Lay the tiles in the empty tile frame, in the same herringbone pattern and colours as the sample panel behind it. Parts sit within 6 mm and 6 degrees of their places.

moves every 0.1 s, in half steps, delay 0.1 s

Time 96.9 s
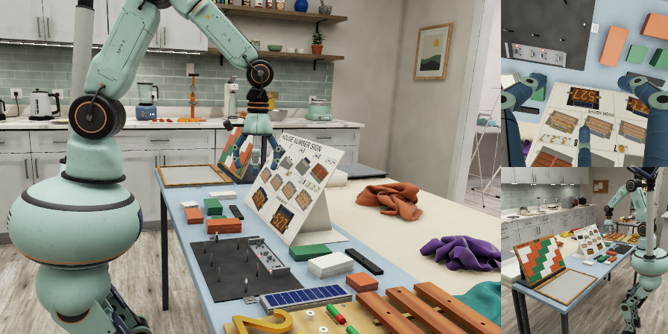C512 R510557501498600495513506599100t500439646i549528646m451528646e446439507

R571564412493548501500t500503501i489494500m511494500
R571564412493548501500t500501500i499499500m501499500
R572564411494546499500t500502500i497498500m503498500
R572564411494546499500t500503500i504502500m496502500
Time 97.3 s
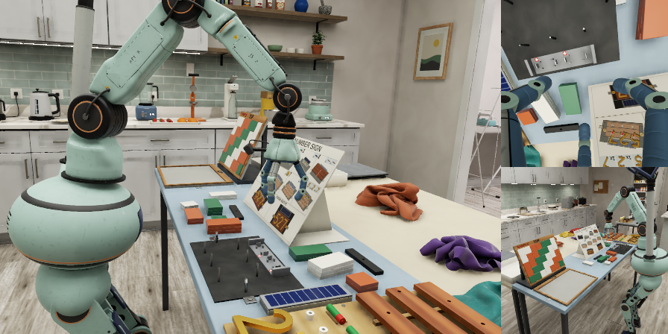C512 R523569484494600492543510590088t500443647i543525647m457525647e461450501

R574566410494548502500t500502500
R572564411496548501500
R567552417496544501500
R559534429496538501500
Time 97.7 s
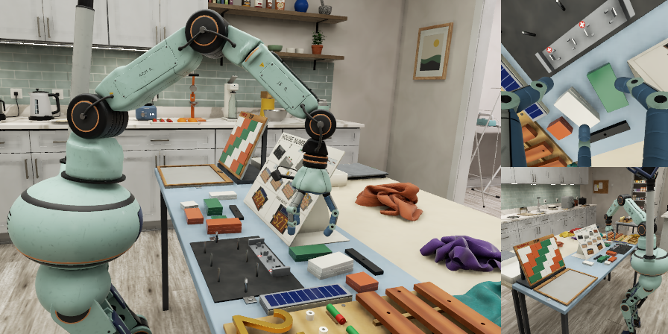C512 R540585462489599492574514565091t500446647i546527647m454527647e480475487

R540520451497528500500
R522508473499514498500
R508502491499506498500
hold
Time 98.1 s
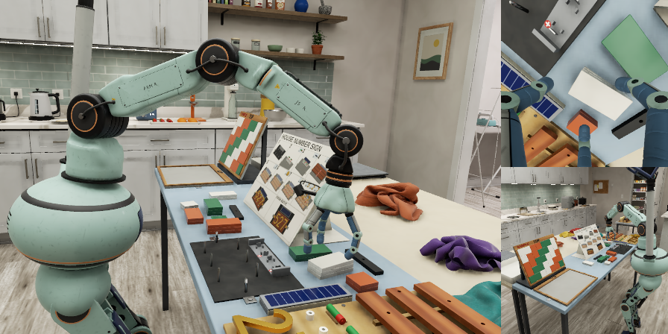C512 R548589453487599492584515551092t500446647i547527647m453527647e483484483

hold
hold
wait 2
R501500502
hold
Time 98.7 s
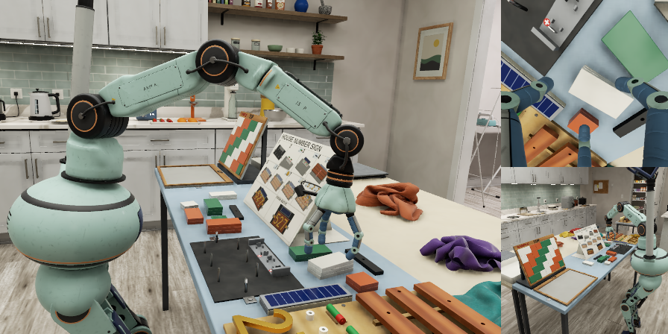C512 R548589453487599492585515551092t500446647i547527647m453527647e483484483

hold
hold
R498518504501498502500t500512500i490494500m510494500
R496536508
R498536507t500512500i490494500m510494500
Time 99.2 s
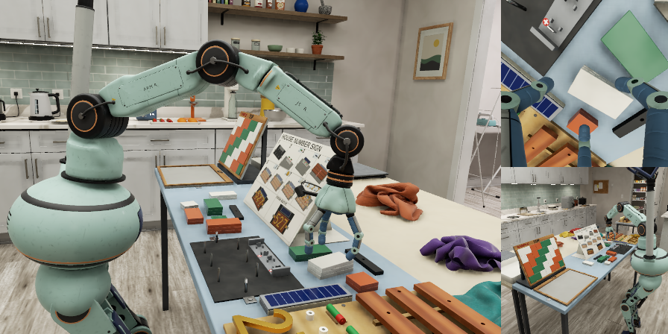C512 R547591454486599492584516551081t500452647i542524647m458524647e484487483

R501522504t500512500i490494500m511494500
Rt500512500i489494500m511494500
R500502500t500513500i489494500m511494500
Rt500513500i489494500m504498500
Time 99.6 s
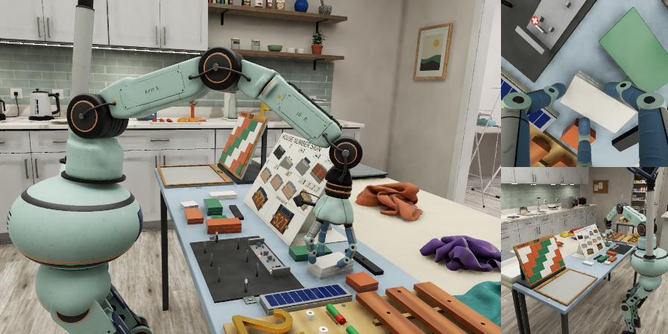C512 R547596455486599492584516552052t500467647i530517647m470517647e485488483

Rt500501499i497499499m503499499
Rt500500498i494497497m507497497
Rt500499498
Rt500506498i490495497m511495497
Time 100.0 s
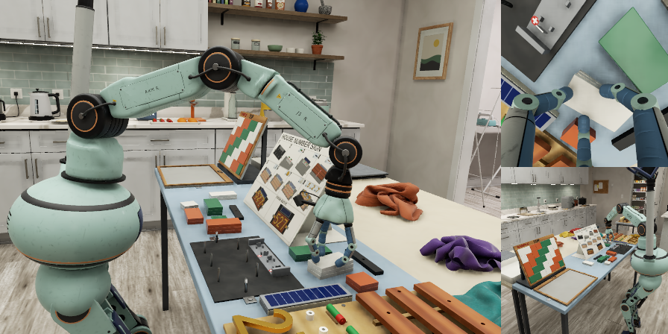C512 R547595455487599492584515552045t500473646i528515647m471516647e485488483

Rt500506499i489495497m512495497
Rt500505499i488495497m513495497
Rt500504499i486496496m514495496
Rt500503499i485496495m515495495
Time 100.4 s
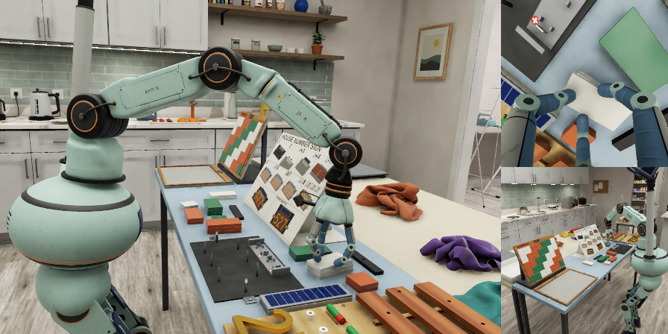C512 R547595455487599492584515552038t500480644i528511647m472512646e485488483

Rt500503499i484496495m516495495
Rt500503499i483495494m517495494
Rt500503499i482495494m518494494
R500496500t500503499i481495493m519494493
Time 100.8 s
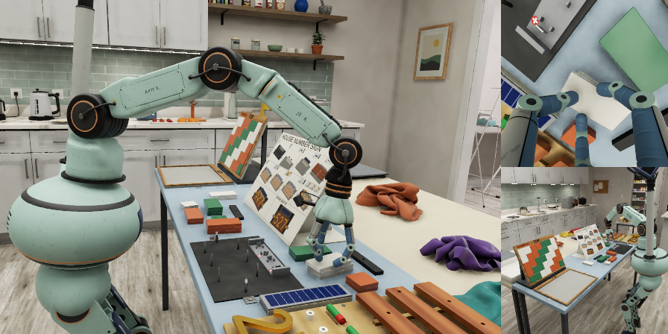C512 R547596455486599492584516552035t500483643i528510646m472510646e485488483

R500490500m519495493
R491472507
R476452518
R452438540
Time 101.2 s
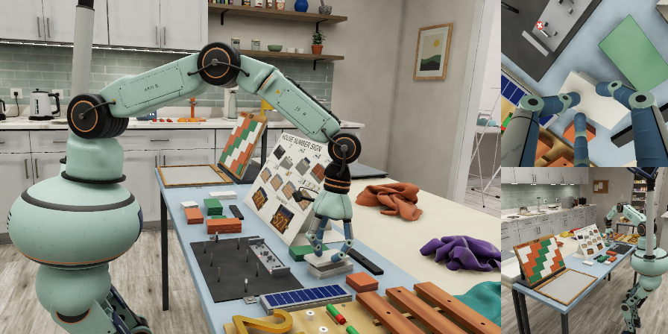C512 R545590456487599492584515552033t500485642i528509646m472508646e482482484

R425434563500502500500
R411446582500504500500
R409468591500504500500
R412486599501504502500
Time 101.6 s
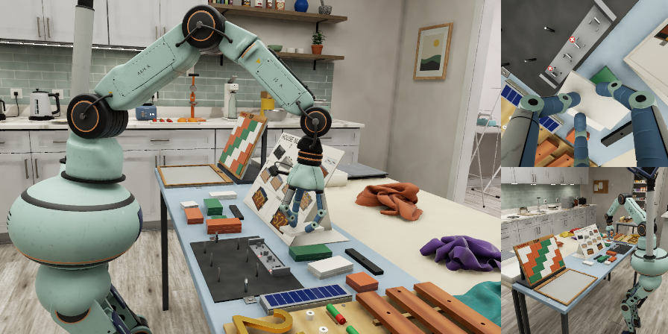C512 R527579473488599492585515550033t500485642i528509646m472508646e470460495

R419496604501506502500
R425500606
R428500609503504500500
R433500613503504500500
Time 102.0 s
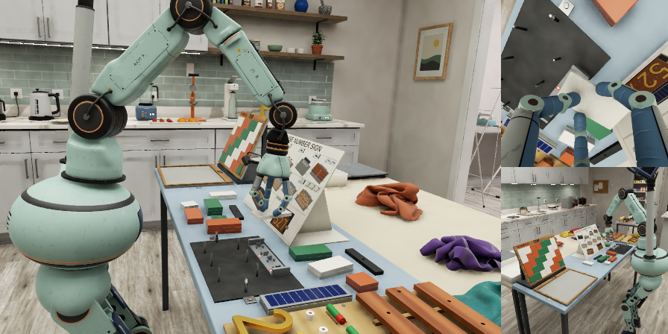C512 R510578496488599493587514547033t500485642i528509646m472508646e461450506

R438500616503504500500
R444500620503504500500
R449500620503504500500
R452500624502504499500
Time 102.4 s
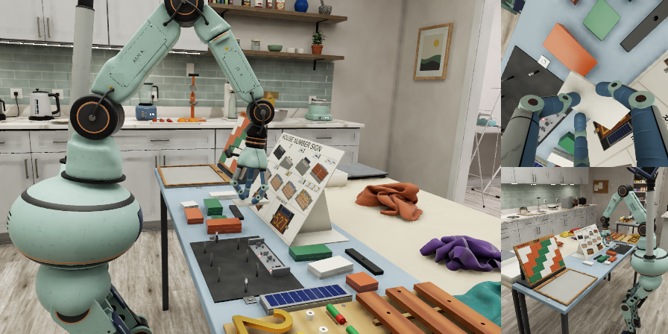C512 R499578519488599493588514545033t500485642i528509646m472508646e455446515

R454500624502504499500
R457500627503504500500
R461500626503504500500
R464500627503504500500
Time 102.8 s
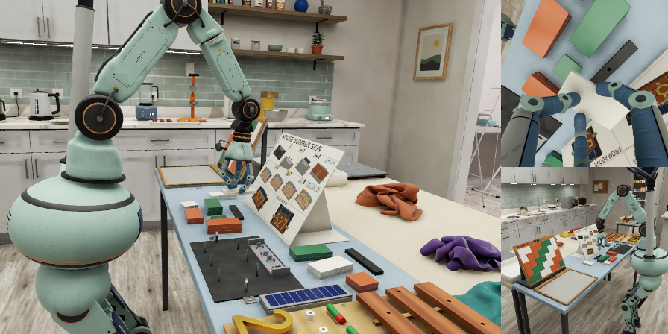C512 R488578549489599494590513542033t500485642i528509646m472508646e449445529

R464500629503504500500
R465500631503504500500
R467498630503504500500
R468500629503504500500
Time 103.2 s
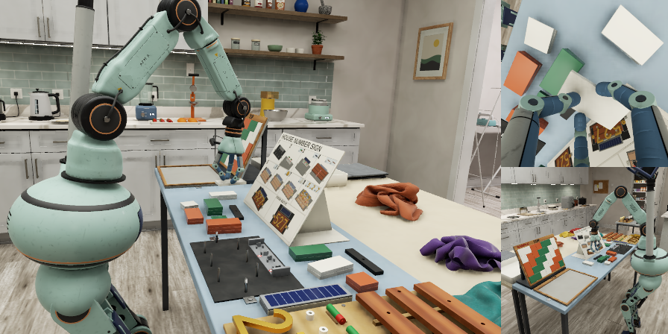C512 R480578577489599494591512540033t500485642i528509646m472508646e446448542

R468500631502504499500
R465500631502504499500
R462498631503504500500
R464502627503504500500
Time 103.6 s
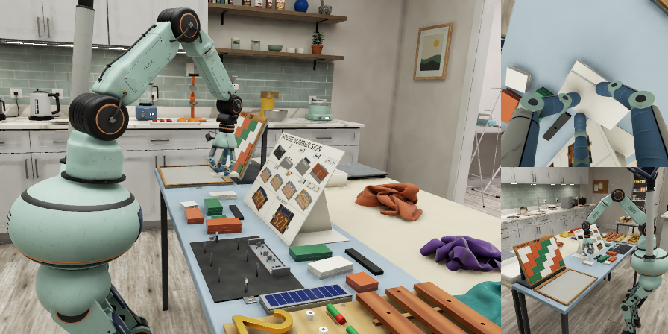C512 R473578605490599495592511537033t500485642i528509646m472508646e443455556

R463506628503504498500
R459518626
R456532626503504500500
R457542617503504500500
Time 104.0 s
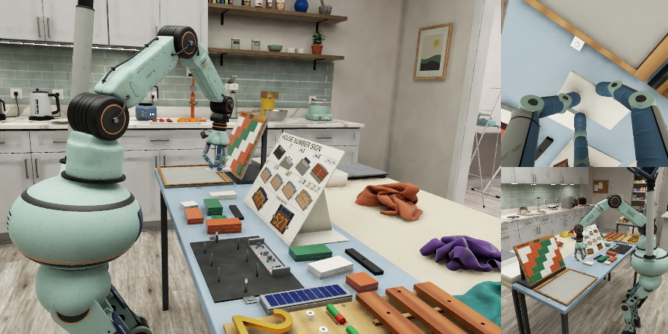C512 R465581629491599496593510535033t500485642i528509646m472508646e440464567

R458544606502502499500
R467534579502502499500
R482520545
R493508521
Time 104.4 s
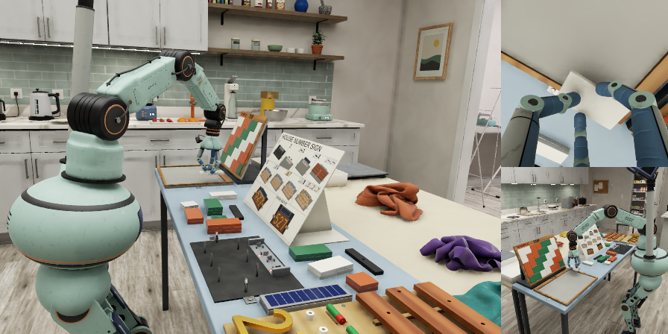C512 R456590650491600496594510533033t500485642i528509646m472508646e435483582

hold
hold
hold
R500500500
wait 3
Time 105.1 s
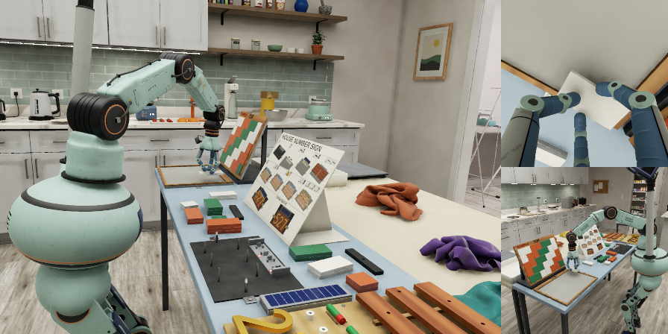C512 R456590651491600496594510533033t500485642i528509646m472508646e435484582

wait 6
R504508499500500503500
R509516498
R510522497499500506500
R509520498499498506500
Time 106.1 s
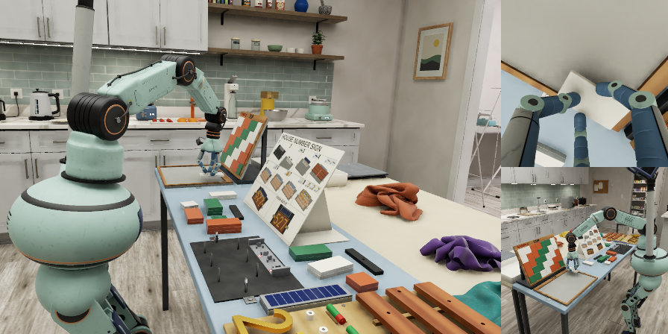C512 R457593651489599496594512533033t500485642i528509646m472508646e437487583

R506516498
R502514499
R502510499
R503510498
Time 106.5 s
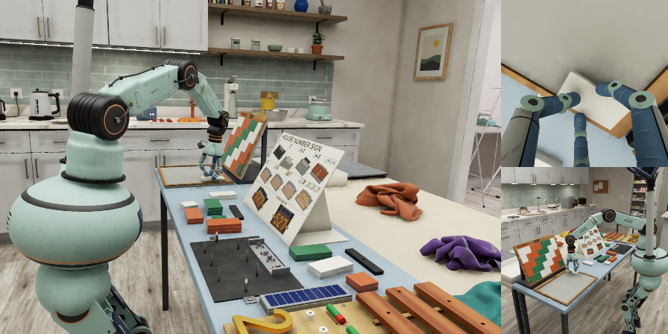C512 R458597650487599496593513534033t500485642i528509646m472508646e438489583

R508508497
R508506497
R506502498
hold
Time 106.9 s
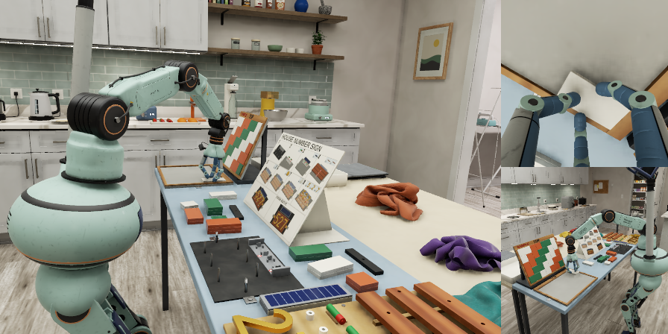C512 R460598650487599496593513534033t500485642i528509646m472508646e439490583

hold
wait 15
R499500498i483494493m517494493
R496498498t500495502i488497496m512497496
R497492500t500484504i498503499m501503499
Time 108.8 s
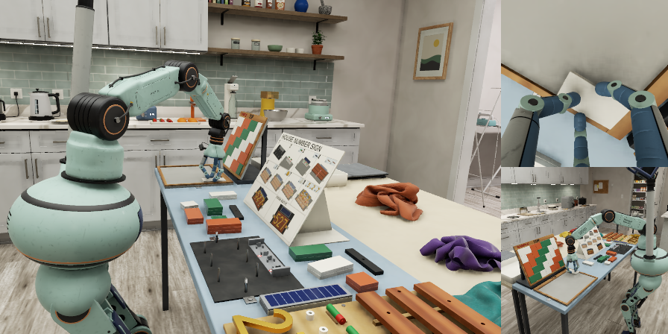C512 R460598650487599496593513534033t500485642i528507646m472507646e439490583

R500482497500502500500t500477504i506509501m493509501
R507458482500510500500t500481503i509510501m491510501
R516434462500518500500t500489501i507510501m493510501
R533418429498534501500i503506500m498506500
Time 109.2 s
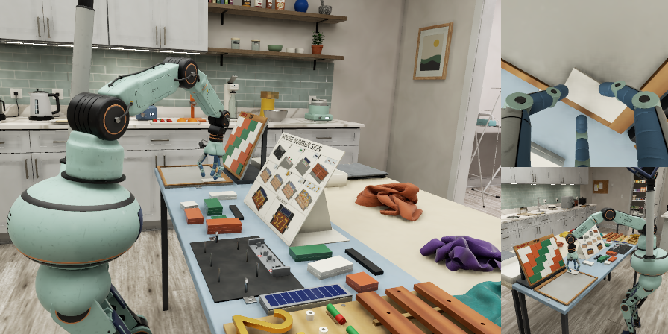C512 R460593648487599496594513531055t500464647i532514647m468514646e439486581

R544416400498548501500
R549426384500556503500
R548442376500558503500
R546466373498560501500
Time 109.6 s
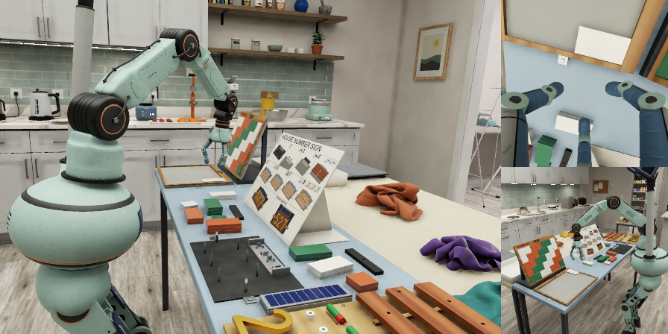C512 R470574625486599502599514493064t500460647i535520647m466520647e442459560

R543486373498560501500
R541496374498560501500
R538500377498558501500
R537500375497558500500
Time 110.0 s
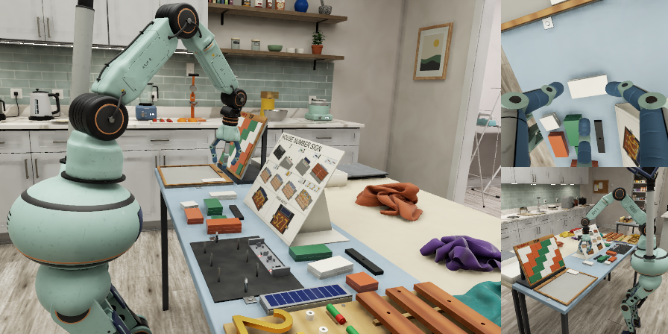C512 R479571598488599508585515450064t500460647i535520647m466520647e444448543

R536500371497560500500
R533502373498558501500
R531502374498558501500
R533500376498558501500
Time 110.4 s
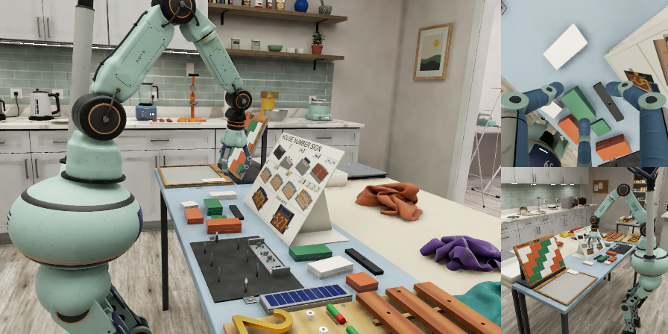C512 R487571570492599513554515417064t500460647i535520647m466520647e444442529

R534500375500558500500
R535500372499560498500
R535502372497558500500
R537500375498558501500
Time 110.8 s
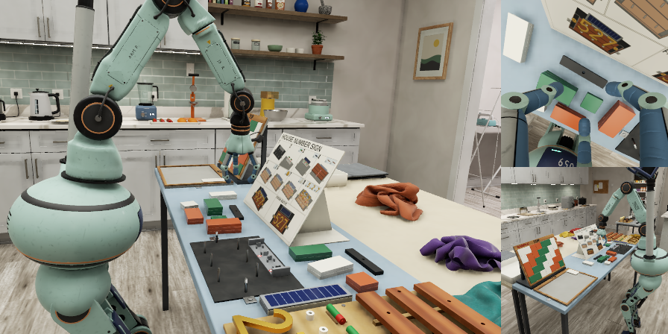C512 R494571542498599516512516402064t500460647i535520647m466520647e444439517

R541500377498558501500
R546500376497558500500
R548502376499558498500
R556500383500558500500
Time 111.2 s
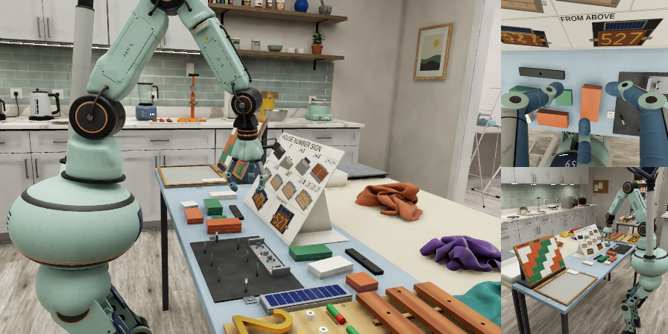C512 R502571518504599515473516405064t500460647i535520647m466520647e446439509

R566502386498560501500
R579506396497558500500
R590514404499560498500
R603534420499560498500
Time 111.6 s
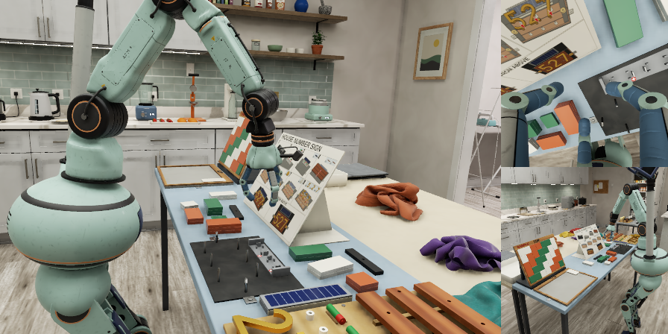C512 R518572490511599512430516430064t500460647i535520647m466520647e456446497

R612552438499556498500
R612562461499552498500
R599560481499544498500
R566542494499528498500
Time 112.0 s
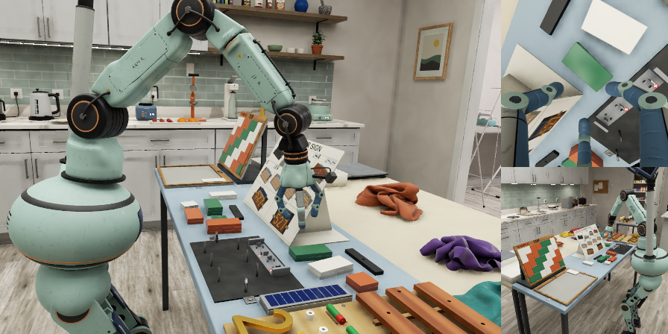C512 R538581478514599507409515460064t500460647i535520647m466520647e469458493

R536522500499514498500
R512510503
hold
hold
